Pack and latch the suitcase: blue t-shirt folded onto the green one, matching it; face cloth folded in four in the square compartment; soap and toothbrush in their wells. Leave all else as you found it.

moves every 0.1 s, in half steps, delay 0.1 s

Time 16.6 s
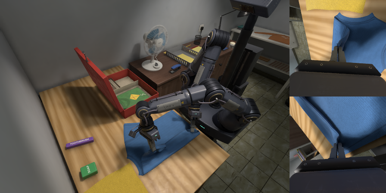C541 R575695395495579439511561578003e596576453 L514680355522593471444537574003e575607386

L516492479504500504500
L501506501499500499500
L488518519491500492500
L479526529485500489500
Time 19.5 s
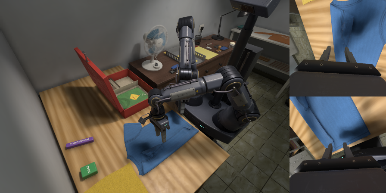C541 R557676420499593462489538592041e564574503 L525670366516596478456527585046e588592386

R443472545522482506500 L560496538517516508500
R437478540522480506500 L569498546517518508500
R426482527523480505500 L572498555516518509500
R411482511523478505500 L572498560515518508500
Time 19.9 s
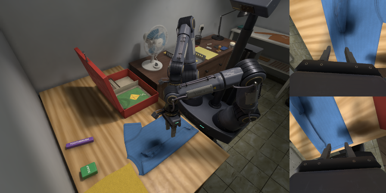C541 R544670429500597476474523594044e566575509 L538669375508599488466514593046e604582382

R399484495524478503500 L571500565516518506500
R396488483521478503500 L562500565516518506500
R401490475519478503500 L550500567513518506500
R408494470517480502500 L537502572507518504500
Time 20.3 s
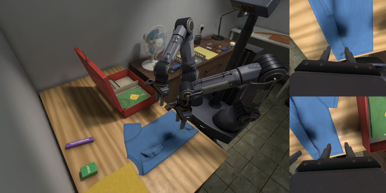C541 R523667428501600492458507591044e560573494 L551669389501600498478502598046e619576381

R416500464513482504500 L523508575501518501500
R420508454506486503500 L512514582500518500500
R423512448501490501500 L504518585501518499500
R427518444499490501500 L497520584501518499500
